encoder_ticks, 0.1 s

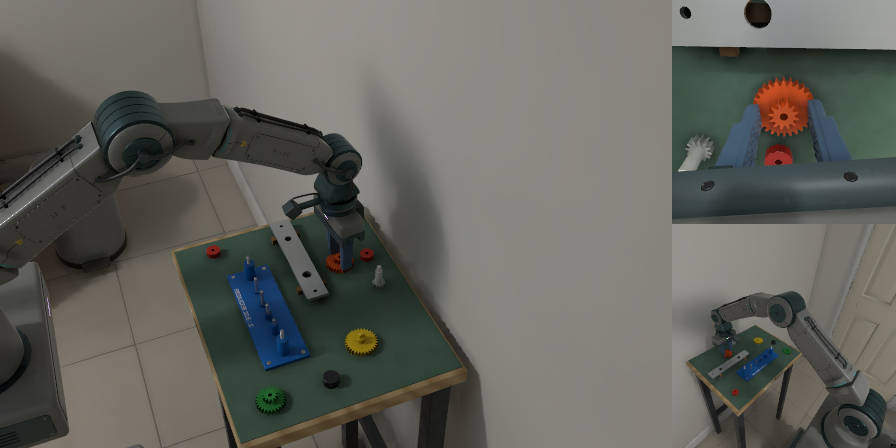R joints 2 52 7 71 -7 57 0, 700 24 24, 1 0 -100, -11 99 0, 38. Torso joints 499. Base. Camera 333 -948 1014, 26 70 -66, 93 -37 -2
2065,2642,2124,2851,1974,2697,2046,38,499,0,0,2048

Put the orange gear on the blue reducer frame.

2065,2641,2124,2851,1974,2696,2047,38,499,0,0,2048
